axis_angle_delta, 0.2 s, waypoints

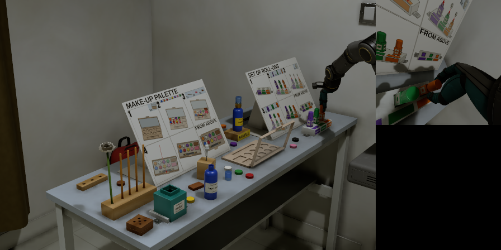R 458 -194 87, -2 1 -100, 58 -82 -2, 28, tips 13 19 104, 17 60 105, 4 60 105. Base. Camera -397 1726 739, 61 -71 -34, -76 -65 0

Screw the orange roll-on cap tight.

position: 0.2 0.1 0.3; rotation: 0.00 -0.03 1.00 22.5; thumb: 0.0 0.0 0.0; index: 0.0 0.0 0.1; middle: 0.0 0.0 0.0
base: 0.0 0.0 0.0
